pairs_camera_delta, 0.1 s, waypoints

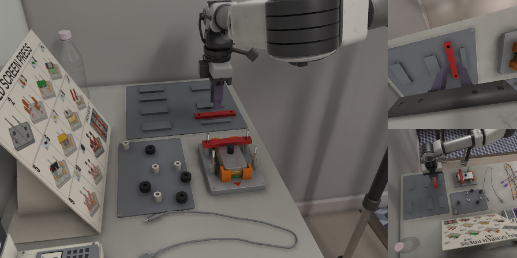R 58 -73 930, 0 82 57, 16 56 -81, 27. Base. Camera 1268, 0 -82 -57

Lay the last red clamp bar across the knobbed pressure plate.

position x=+0 y=+5 z=+3 rotation rx=+0.0 ry=+0.4 rz=+0.2 | base forward=+0 left=+0 turn_left=+0.0
